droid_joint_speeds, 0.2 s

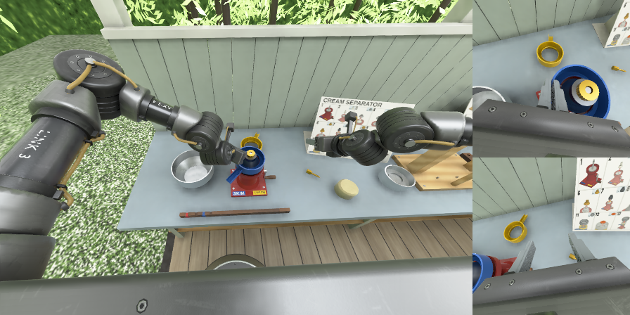R joints 104 62 -118 132 -45 -49 -39, 545 -342 1008, 76 3 -64, 3 -100 0, 66. L joints 99 5 -118 111 -47 -45 -27, 551 -29 954, 63 -34 -70, -54 -84 -7, 4. Torso joints 758. Base. Camera 126 -4 1448, 62 -3 -78, -5 -100 0

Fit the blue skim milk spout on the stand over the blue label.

[0.01, -0.01, 0.00, 0.00, -0.02, 0.00, 0.02, 0.40, -0.08, 0.01, -0.02, -0.03, 0.05, -0.06, -0.07, 1.00, -0.003, 0.000, 0.000, 0.00]
